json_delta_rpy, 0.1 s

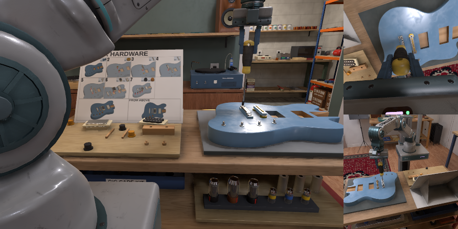R 613 -353 1121, -1 0 -100, -18 -98 0, 31. Camera -96 -152 1134, 95 7 -31, 7 -100 -2

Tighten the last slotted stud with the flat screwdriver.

{"arm": {"grip": 0.20}}
